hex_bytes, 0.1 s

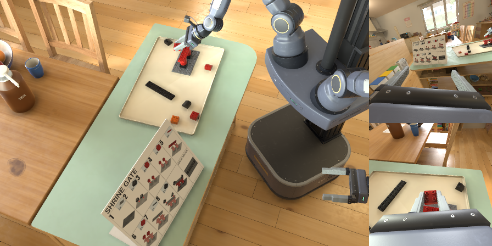R -129 1376 1353, -76 64 9, 12 1 99, 31. L 379 1234 561, -97 16 18, 23 33 92, 110. Base. Camera 2220, -6 83 55, 100 7 0

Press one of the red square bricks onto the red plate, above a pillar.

7B47BF7CA76A80187EFF5800800800800800800000800800800
